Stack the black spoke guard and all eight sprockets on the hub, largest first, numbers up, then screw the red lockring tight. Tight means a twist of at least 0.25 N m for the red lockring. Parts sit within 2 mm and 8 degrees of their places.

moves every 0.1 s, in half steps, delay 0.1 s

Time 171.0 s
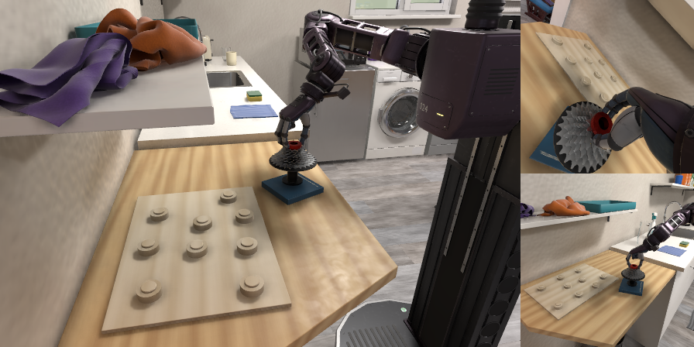C525 R519582458499600498404498471034t511515605i520562605m505562605r491535547l482534543e540518530

R502500496503588500500e461424387
R502500496503588500500t504511498r500501500e476410370
R500500497503590500500e490412365
R502500499503590500500e504422370
R502500499503588500500e515432376
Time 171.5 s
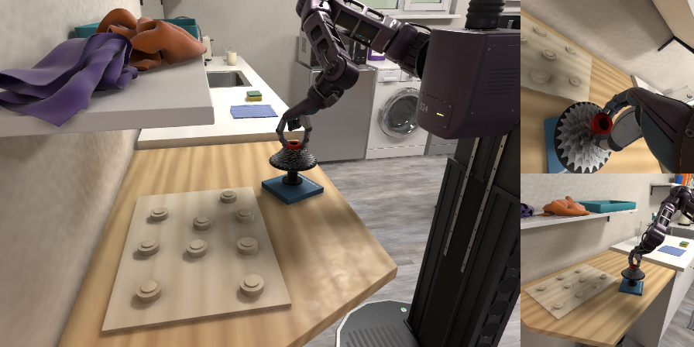C525 R519582457498600500410498544034t512515604i519562605m505562605r491535547l482535543e536498501

R502500499503588500500e519448388
R500498497503590500500e518466405
R500498497502582499500e508490437
R500498497500566500500e506496454
R500500497500546500500e506496464
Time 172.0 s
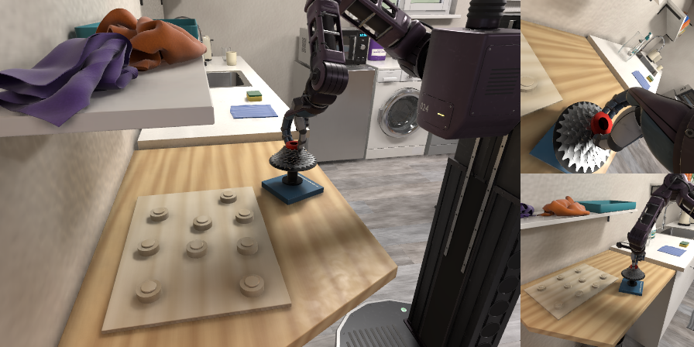C525 R519582457499600501459499591035t512515604i520562605m505562605r491536547l482535543e539491481

R500500497503524500500
hold
hold
Rt502510499i500496500m500496499
R502498499500496500500t501504500i500499500m500498500
R502498499500476500500t500499500i500501500m500501500
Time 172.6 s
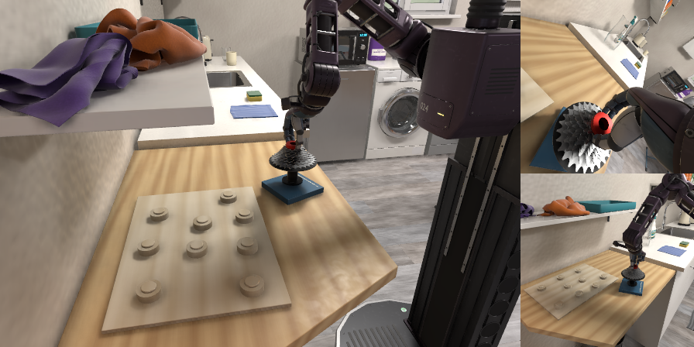C525 R519582457499600502469498595035t512515605i520562605m505562605r491536547l482535543e539490478

R502500499500450500500t500497500i500503500m500503500
R502500499500422500500t500495500i500505500m500505500
R502500499500402500500t500495500i500505500m500507500r500499503l500499502e500496560
R503500500500390500500t500495500i500503500l500499504e492512594
R503500500498386501500t500499500m500502500r500498504l501498504e493520614
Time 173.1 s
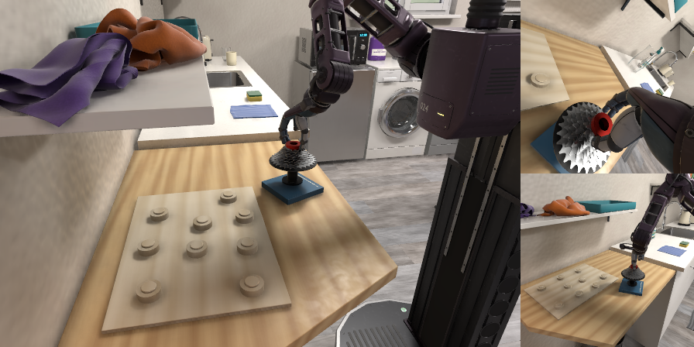C525 R519582457499600502422498562046t512510605i520568605m505568605r491535549l482534544e540489489

R503500500497386500500r500499505l500500502e496540640
R503500497500386500500l500500501e501570665
R502500499498388501500l500500501e517594675
R500500500498390501500r500500502l501499502e534598661
R500500500498392501500l501499502e543588628
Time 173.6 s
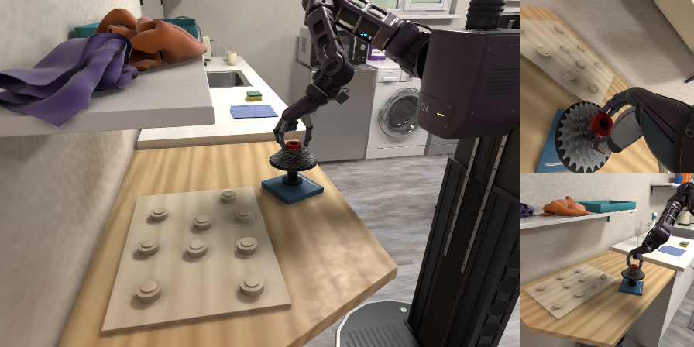C525 R520582457498600499405498469047t512509605i520568605m505569605r492533554l482533548e542505526

R500500500500396500500e539548579
R500500500500410500500l500500501
R500498497497428500500
R497498497497440500500e505478493
R496498498498442501500e499514506
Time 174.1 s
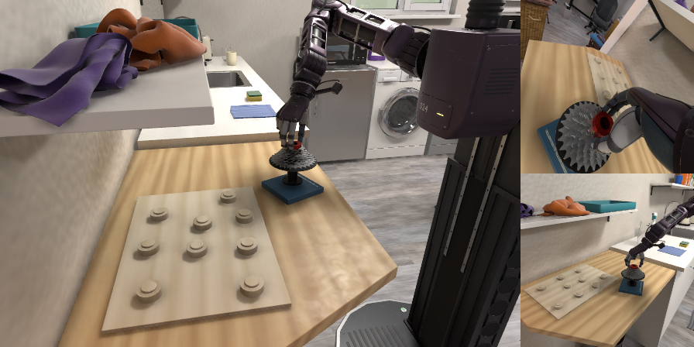C525 R520582458499600499449499414047t512509605i520568605m505569605r492533556l482532550e548508536

R497500500500436500500e492562519
R502500499500428500500e488592523
R503500500500420500500
R502500499500408500500
R502498496500396500500
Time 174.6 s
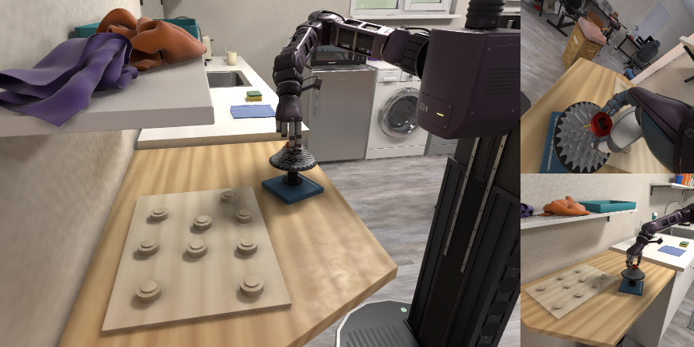C525 R519582458500600498511498401047t512509605i520568605m505569605r492533556l482532550e544523536

R502498496500388500500e448520431
R502500496500388500500e451508424
R502500496500404500500e459488425
R503500497500428500500e471468433
R502500499501458502500
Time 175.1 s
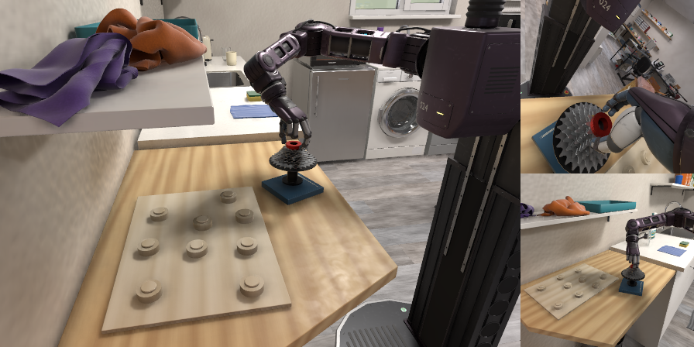C525 R519582457503600498584497446047t512509605i520568605m505569605r492533556l482532550e533523519

hold
hold
hold
hold
R502498499t500511500i500495500m500490500
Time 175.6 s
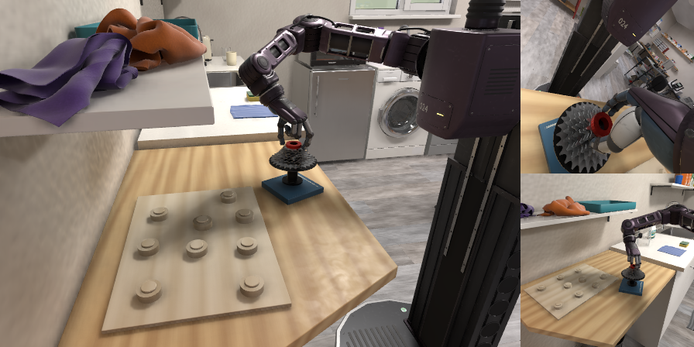C525 R519582457502600499590498456047t512509605i520568605m505569605r492533556l482532550e532522517

hold
Rt500504500i500495500m500498500
Rt500500499i500495500m500500499
Rt501502500i500499500m500497499
Rt501507499i500498500m500494499r500500499
Rt501509499i500496499m500494499r500500497l501501498
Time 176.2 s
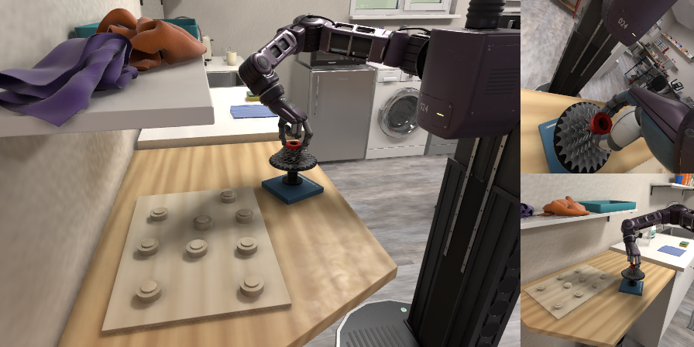C525 R519582457502600499590498456037t512515605i520564606m505565606r492533556l482532550e533522517

Rt501507499m500496499
Rt501508499l501500498
Rr500500498l500500498
Rr500500498l500500498
Rr500500498l500500498
R502500499500510500500t501509498m500496499r500500498l500501498
R502500499500528500500i499496499r500500498
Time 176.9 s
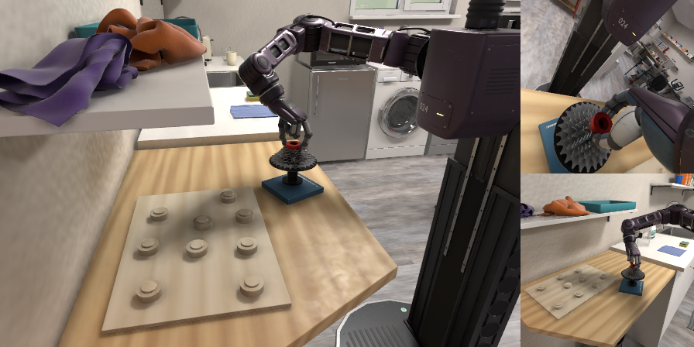C525 R519582457502600499590498456035t512516605i520563605m505563605r492533551l482533546e533522518

R503500500500550500500i499495499r500501498e519494539
R504498499500570500500t502510499m500495499l500501499
R504498499500582500500t503511498i499494499r500501499e535486559
R502500499500586500500t504511498r500501499l500501499
R502500499500588500500m500495499r500501499
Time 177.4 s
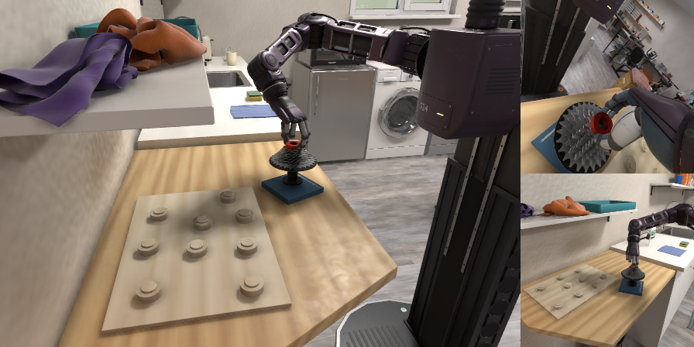C525 R519582458501600499556498417034t510516604i520563605m505563605r492534549l482535544e539519529

R502500499500588500500e539484548
R503500497498586501500e536488540
R502500499500584500500t505511499r500501499e532488536
R502500499499580498500e523482522
R503500497499576498500e516496516
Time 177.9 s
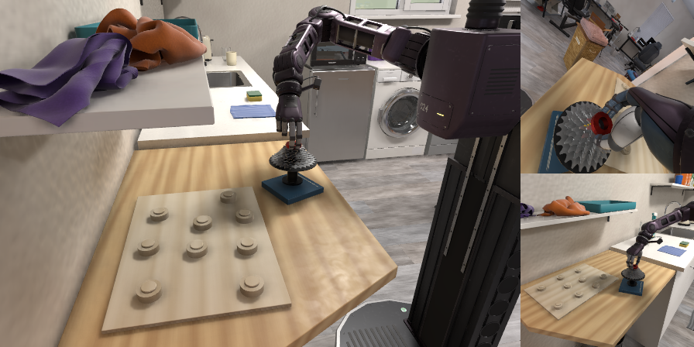C525 R519582458500600498485498401034t511516604i520563605m505563605r492536547l482535543e547515538

R505500496500574500500e508518516
R503500497500578500500
R502500499500586500500
R500500497500588500500t507512498
R500500497500590500500e463504458
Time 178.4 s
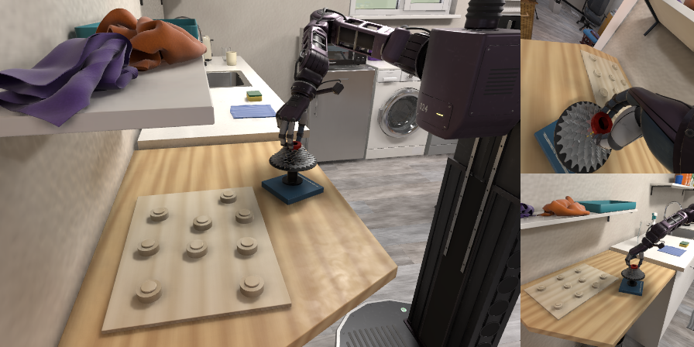C525 R520582458499600498427498432034t511517605i520563605m505563605r492536547l482535543e546520538

R500500497500590500500e455482436
R502500496501590502500e452454413
R502500496503588500500e458430392
R500500497503588500500e469416378
R500500497503590500500e482414367
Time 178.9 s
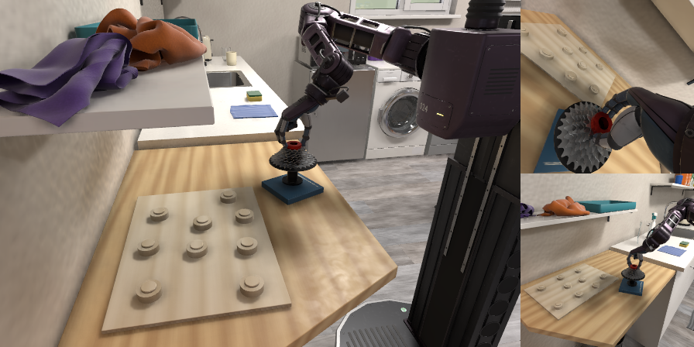C525 R520582458498600499400498499034t512516605i520563605m505563605r492536547l482535543e536508516

R499500498503590500500e494422370
R499500498503590500500e508432377
R500500500503590500500e517442382
R502498499503590500500e520456395
R499498498503588500500e514476419
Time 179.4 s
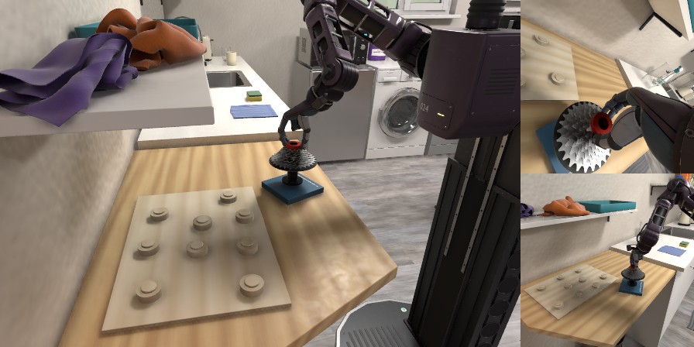C525 R520582458498600501426498568034t512515605i520563605m505562605r492536547l482535543e538492488

R499498498503576500500e512488436
R499498498500560500500e508494457
R500498497500536500500
hold
R502500499
